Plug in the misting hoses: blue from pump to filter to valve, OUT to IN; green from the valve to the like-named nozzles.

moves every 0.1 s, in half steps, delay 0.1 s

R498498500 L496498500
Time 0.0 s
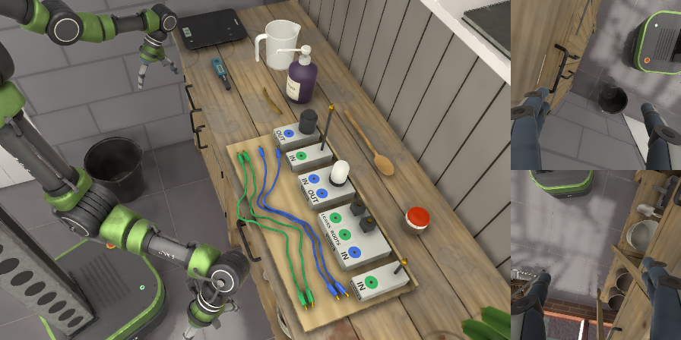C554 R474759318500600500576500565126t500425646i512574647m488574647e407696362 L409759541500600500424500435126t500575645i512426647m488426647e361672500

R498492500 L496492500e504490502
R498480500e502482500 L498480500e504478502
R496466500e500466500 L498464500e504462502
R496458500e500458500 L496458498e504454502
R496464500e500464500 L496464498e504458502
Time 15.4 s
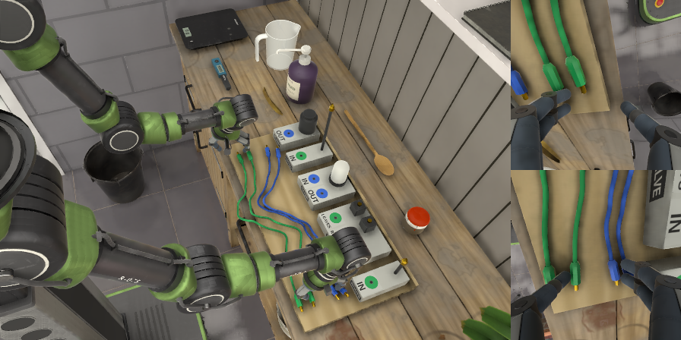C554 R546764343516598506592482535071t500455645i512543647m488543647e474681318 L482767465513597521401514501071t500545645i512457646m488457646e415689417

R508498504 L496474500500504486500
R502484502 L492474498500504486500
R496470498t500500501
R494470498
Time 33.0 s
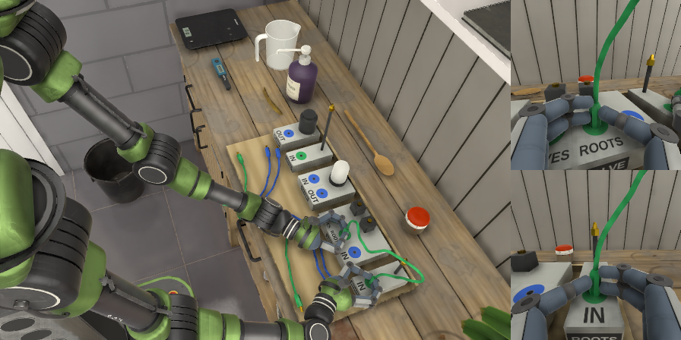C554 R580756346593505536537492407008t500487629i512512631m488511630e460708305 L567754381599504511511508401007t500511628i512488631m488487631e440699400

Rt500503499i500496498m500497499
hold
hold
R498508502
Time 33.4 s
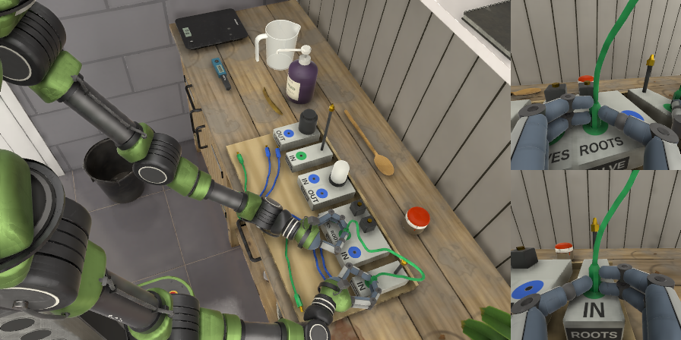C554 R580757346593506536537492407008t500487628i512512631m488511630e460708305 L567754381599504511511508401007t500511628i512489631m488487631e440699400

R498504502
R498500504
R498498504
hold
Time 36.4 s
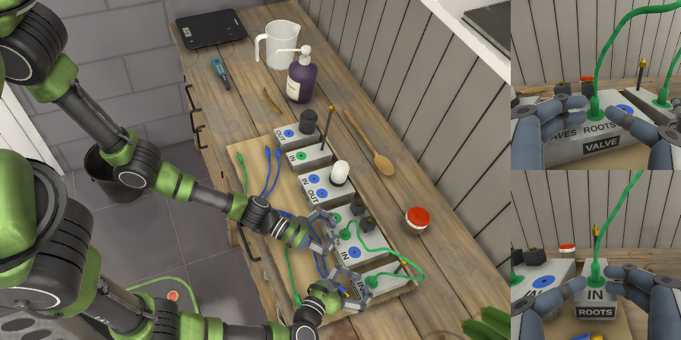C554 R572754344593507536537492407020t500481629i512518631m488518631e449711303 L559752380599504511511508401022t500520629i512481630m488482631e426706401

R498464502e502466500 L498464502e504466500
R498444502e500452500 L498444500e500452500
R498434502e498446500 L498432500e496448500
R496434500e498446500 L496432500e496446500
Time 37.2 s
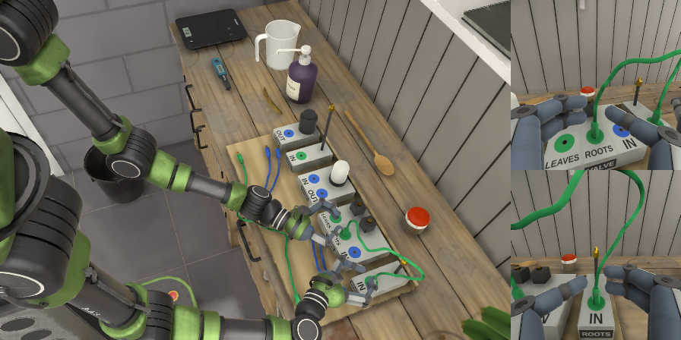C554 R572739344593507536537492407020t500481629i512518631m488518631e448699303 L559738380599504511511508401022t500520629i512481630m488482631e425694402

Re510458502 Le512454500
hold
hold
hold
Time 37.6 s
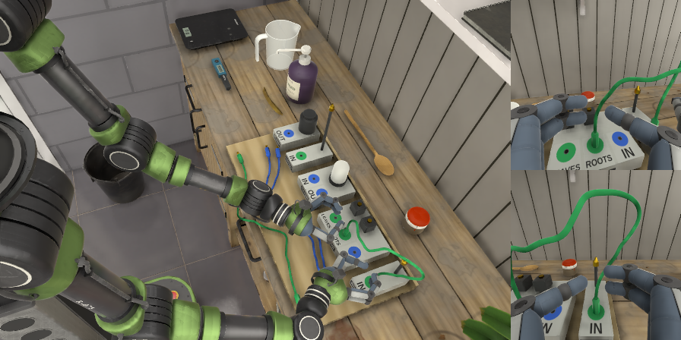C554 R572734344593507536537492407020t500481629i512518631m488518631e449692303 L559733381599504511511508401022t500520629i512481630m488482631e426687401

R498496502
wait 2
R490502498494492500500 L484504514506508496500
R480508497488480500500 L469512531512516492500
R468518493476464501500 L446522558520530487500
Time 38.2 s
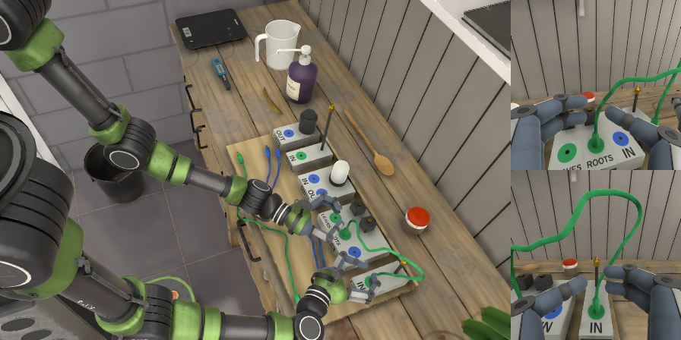C554 R572734344592507538539491408020t500481629i512518631m488518631e449691303 L558733381599503510509510401022t500520629i512481630m488482631e426687402

R456528491466452501500 L426532578528542485500
R448534490458444505500 L409540597536552489500
R442538488452440507500 L399544605544556495500
R440540488446442510500 L393546609548554505500
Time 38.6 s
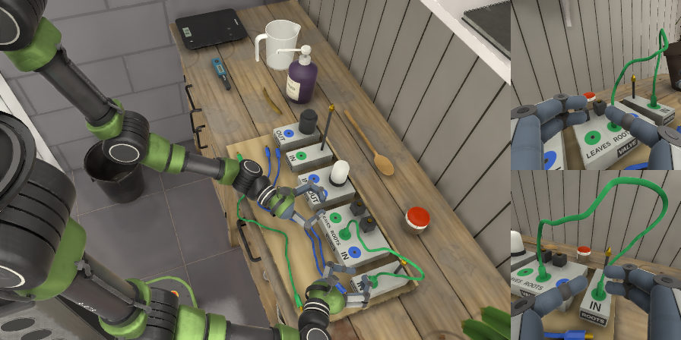C554 R564740343577519560563474427020t500481629i512518631m488518631e452691301 L545738395599496483485528405022t500520629i512481630m488482631e421688410

R438542488442446512500 L391548609552550514500
R438542488438454510500 L391546609555542524500
R436540490436460508500 L391546609559532530500
R436540492434468504500 L391544609563522536500
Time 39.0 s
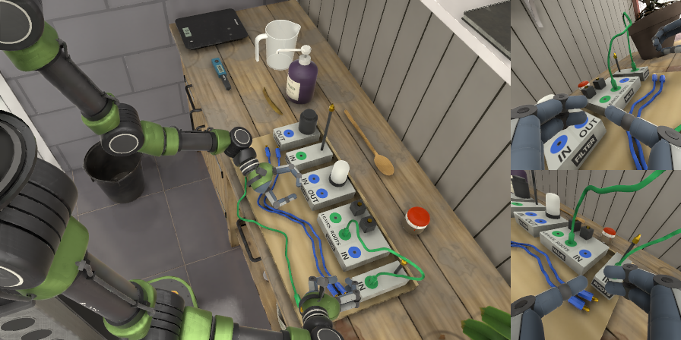C554 R555746342560540569580461454020t500481629i512518631m488518631e454690301 L531745409592510462462548421022t500520629i512481630m488482631e416689415

R436540492432474502500 L393542609565514540500
R436540494432478498500 L397540605567506546500
R440538494432480496500 L403538601568500550500
R444534494434482498500 L409534593566496552500
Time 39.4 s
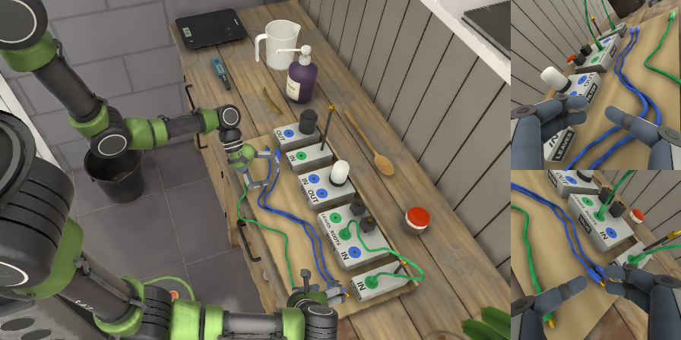C554 R545754341550565558585450483020t500481629i512518631m488518631e448692303 L514753426583543464444561444022t500520629i512481630m488482631e407691415

R448532496436482502500 L417530587562494556500
R452528495438484508500 L424526580558492560500
R458526497440486514500 L434524572552492564500
R462524497445488522500 L442522566544492571500
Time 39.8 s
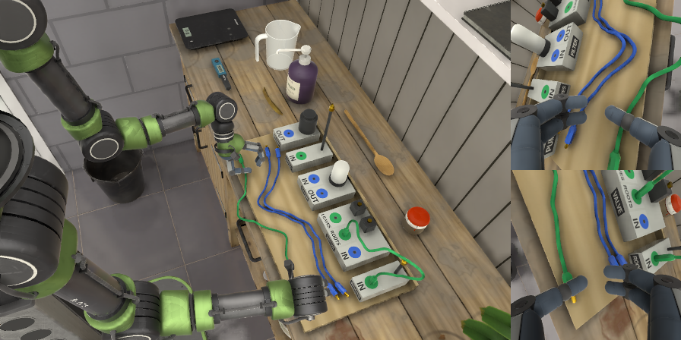C554 R536759339544582537586450509020t500481629i512518631m488518631e443692305 L500760440565574485426556463022t500520629i512481630m488482631e403692413

R466522499447488528500 L450518558538490573500
R472518501451492532500 L459516549530490573500
R476514501455494533500 L467512541522490567500
R484508500469498525500 L479506527514492550500
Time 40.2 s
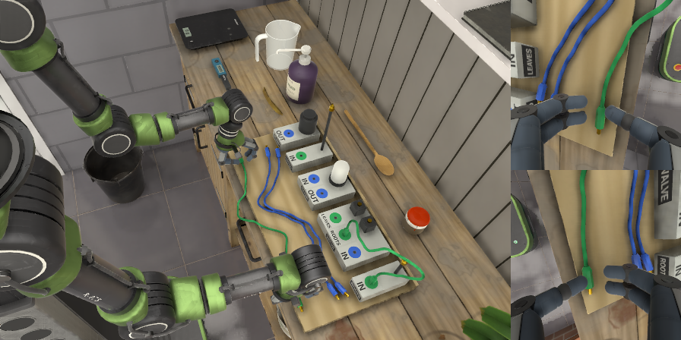C554 R531764339529595513591468526020t500481629i512518631m488518631e449691308 L491764449532595504411531468022t500520629i512481630m488482631e411691415

hold
R494500498492500506500
hold
L496498498
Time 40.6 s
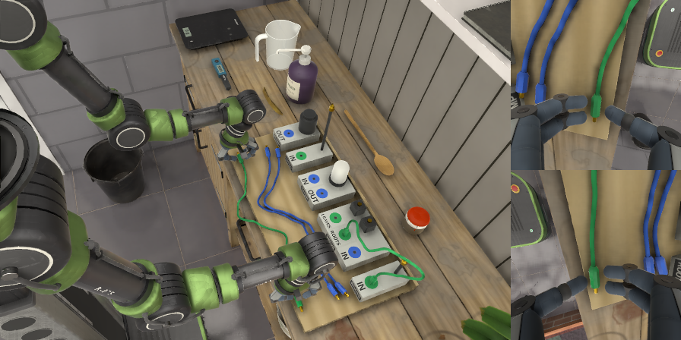C554 R530764339520598503593480530020t500481629i512518631m488518631e455690312 L489765452515598509408517466022t500520629i512481630m488482631e419688418

hold
hold
hold
R500500500 L502500500
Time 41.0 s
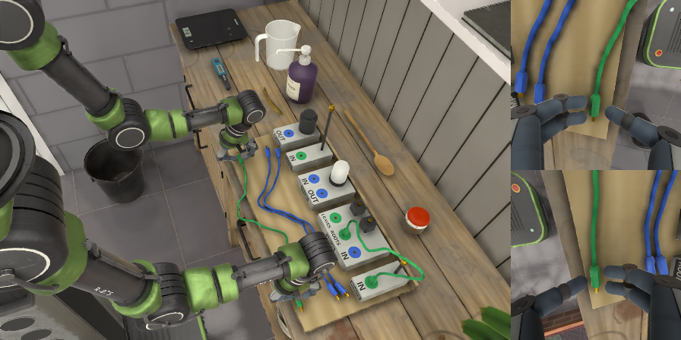C554 R530765339520598503593480530020t500481629i512518631m488518631e455689312 L489765452515598509408517466022t500520629i512481630m488482631e419688419

R500502500 L502500498
R500502498
hold
hold
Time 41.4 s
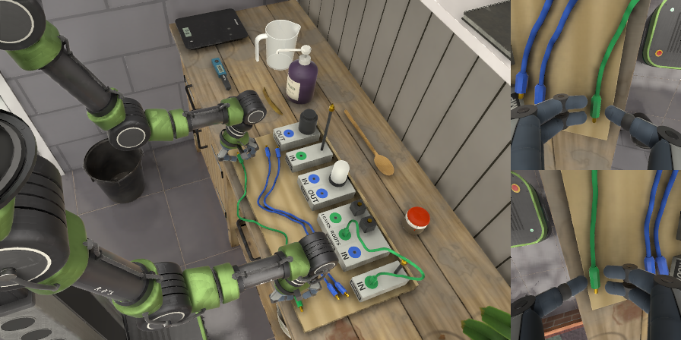C554 R530765339520598503593480530020t500481629i512518631m488518631e456689312 L489765452515598509408517466022t500520629i512481630m488482631e420688419

hold
R498508498498500510500 L500510502496500510500
R498518498495502520500 L502520502495500520500
R500528498491502528500 L504528502491500526500
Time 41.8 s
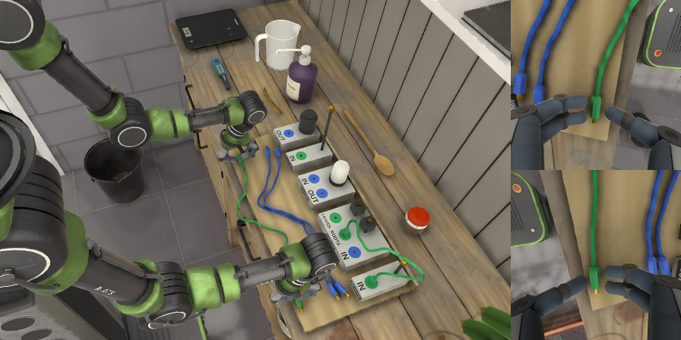C554 R530766338518598502594482530020t500481629i512518631m488518631e456689312 L489766452513599508407515466022t500520629i512481630m488482631e421688419

R504530500491502530500 L504528502491500528500
R502522500493500524500 L500520502493500520500
L498510500
hold
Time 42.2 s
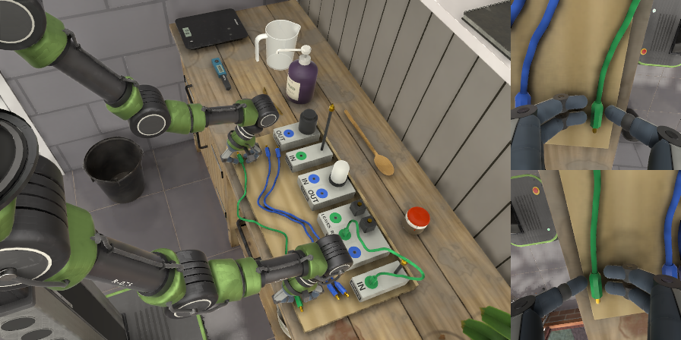C554 R530771339502600498596498530020t500481629i512518631m488518631e469684317 L490770453499600503406500466022t500520629i512481630m488482631e433682424

hold
hold
hold
Rt500504500i500496500m500496500 Lt500496500i500504500m500504500
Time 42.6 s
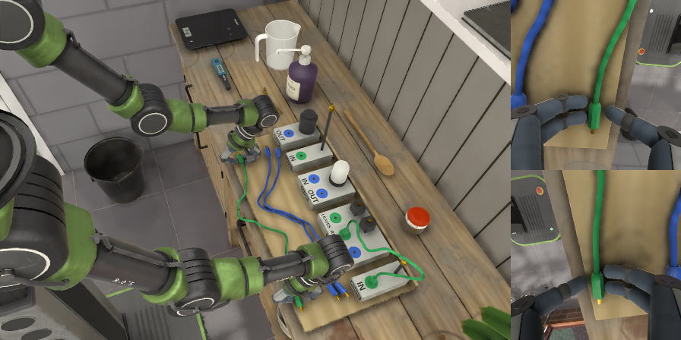C554 R529770338502600498595499530020t500481629i512518631m488518631e469684317 L489770452499600503406500466022t500520629i512481630m488482631e433681424

Rt500505500i500495500m500495500 Lt500495500i500505500m500505500
Ri500495500m500495500 Lt500495500m500505500
Rt500501500i500495500m500495500 Lt500495500i500505500m500505500
Rt500499500i500495500m500495500 Lt500495500i500505500m500505500
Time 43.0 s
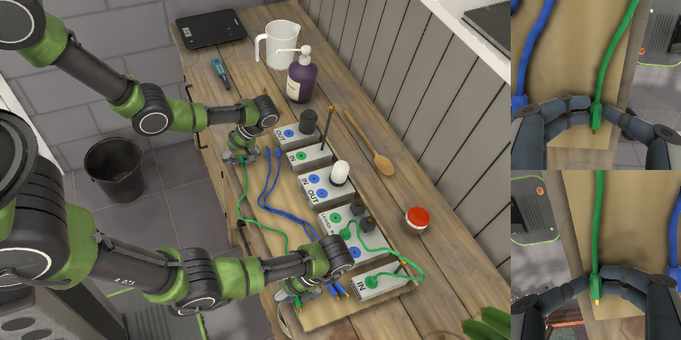C554 R530770338502600498595499530013t500484630i512513631m488514631e469684317 L490770452499600503406500466012t500515630i512486630m488486631e434681424

Ri500495500m500498500 Lt500501500i500505500m500500499
Ri500495500m500501500 Lt500499499i500501500m500501499
Rt500501499i500500499m500499499 Lt500497498i500501499m500503498
Rt500504498i500499499m500497499 Lt500494497i500501498m500505498
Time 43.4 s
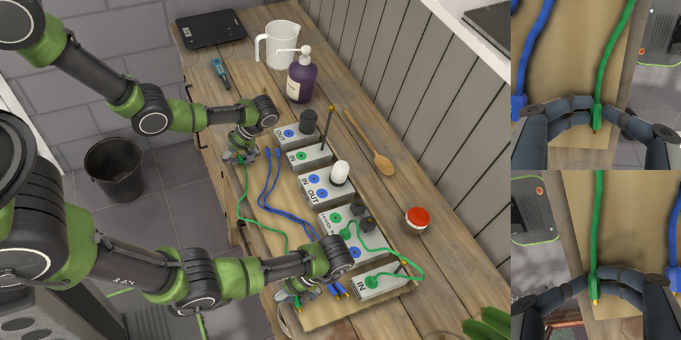C554 R530770338502600498595499530011t500482630i512509631m488513631e470684317 L490770452498600503406500466010t500515630i512488631m488486631e434681424

Rt500506497i500498498m500495498 Lm500504498
Rt500507497i500496498m500495498 Li500502499
Rt500506497 Lt500496498
hold
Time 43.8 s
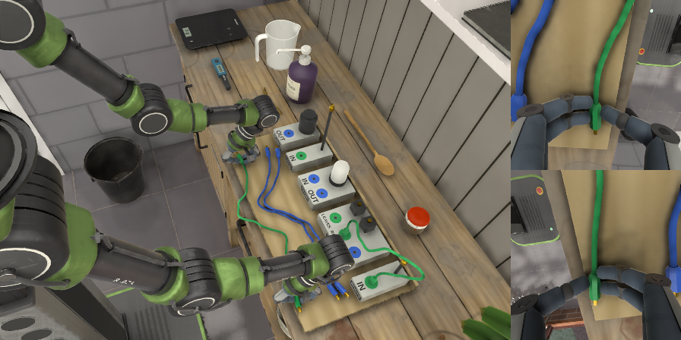C554 R530770338502600498595499530009t500484629i512510630m488511631e469684317 L490770452499600503406500466009t500513629i512488630m488487631e434681424

hold
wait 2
R496496498 L496496498
hold
hold
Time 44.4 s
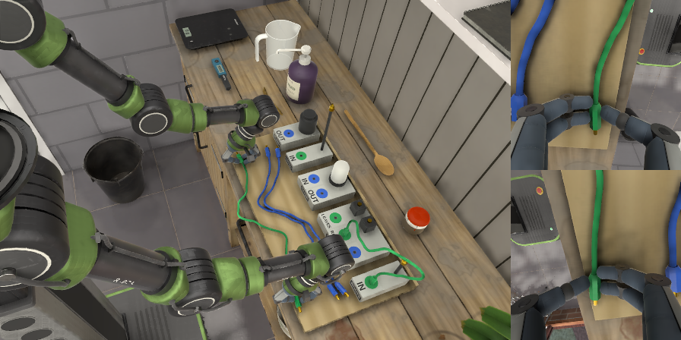C554 R530770338502600498595499530009t500485629i512510630m488511631e469684317 L489770452499600503406500466009t500513629i512488630m488487631e433682424

hold
hold
R504488502504502490500 L502488500502498492500
R510478504507504478500 L506478502505496482500
R510468506513514464500 L508468502511486468500
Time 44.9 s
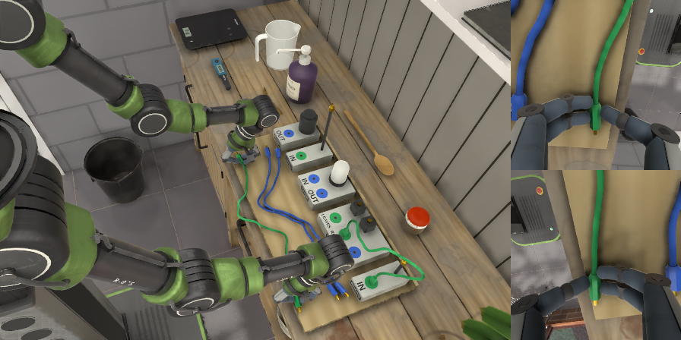C554 R530770338504600498596497529009t500485629i512510630m488511631e466685316 L490770452500600504406502465009t500513629i512488630m488487631e431683423

R508462506519526451500 L506462502517474455500
R502454506522536445500 L504454500516462447500
R500446504526544445500 L502446498514454444500
R500440506530546449500 L502440498510452442500
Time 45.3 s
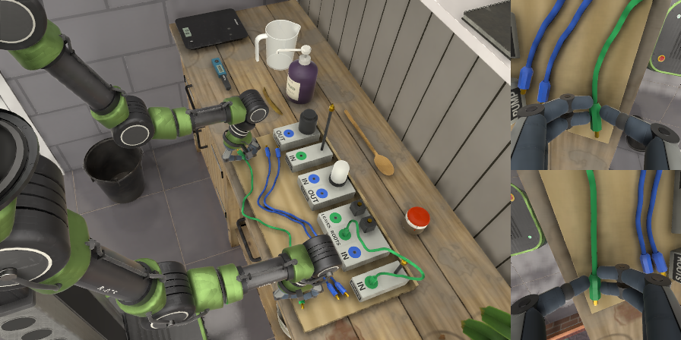C554 R532764340529596505594470515009t500485629i512510631m488511631e450691310 L492764453522597513415526454008t500513629i512488630m488487631e415690417

R500436506537548453500 L502436498506450440500
R502434510541548457500 L506434498500450440500t500496498i500503498m500504498
R502434514545546461500 L508434498494452438500m500505498
R507438518551544464500 L514438498488454438500t500497499i500502499m500504499
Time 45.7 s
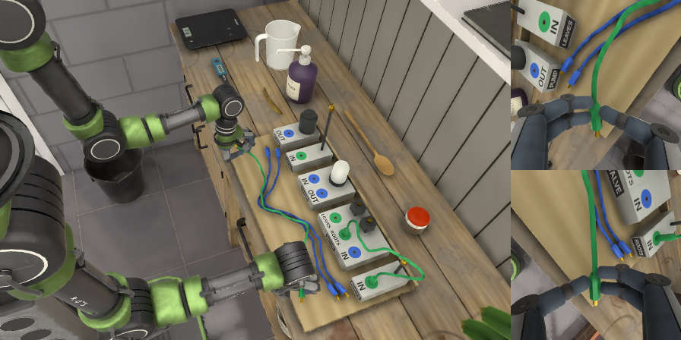C554 R533755341552585510585449487009t500485629i512510631m488511631e438693305 L493755453544587524439548437008t500512628i512488630m488487631e403692412

R509444524555540466500 L518446499484458436500
R515454528559536468500 L524454499478462435500i500503498m500504498
R519464531563530470500 L528464501476466433500t500496498m500505498
R525472535565526470500 L536472503472470433500i500504498
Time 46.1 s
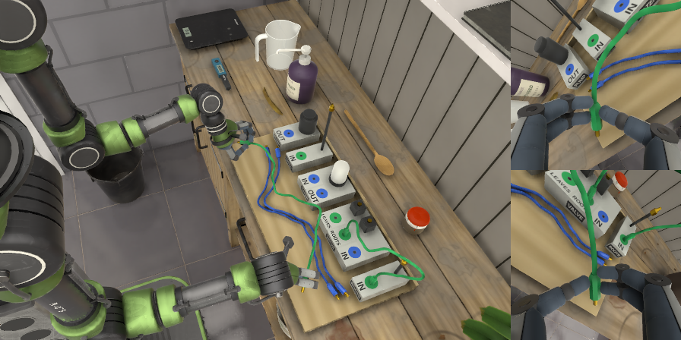C554 R536745345572567520566444450009t500485629i512510631m488511631e424693301 L497745453566568531479557421008t500512629i512488630m488487631e389693404

R529478539567522470500 L542478505472474431500
R535480545567520468500 L548480507472478431500
R542482553567518468500 L554482508472480429500
R548482563567516466500 L564484508472482429500
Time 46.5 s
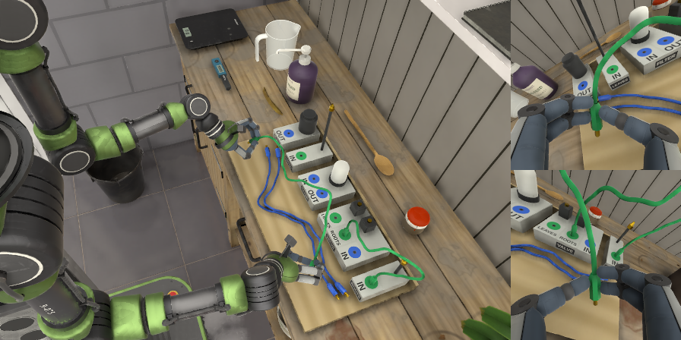C554 R541741353584545531550458425009t500485629i512510631m488511631e421693300 L505741453583545532510545411007t500512629i512488630m488488631e387693403

R554486572567514466500 L574486510470484429500
R557490582565512468500 L580490508470488431500
R557494590561510470500 L584492507472492435500
R555496602547506477500 L588494503478494451500
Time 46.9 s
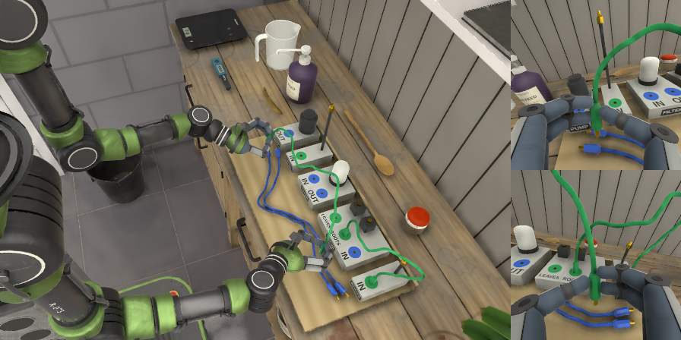C554 R550738365592517536539480410009t500485629i512510631m488511631e432693303 L517739454593517534530522407007t500512629i512488630m488488631e396693408

R553498614530504485500 L592494499487496468500t500497499i500503499m500504498
R548498619 L588496493
R538498615 L582498490
R527500595 L564500488
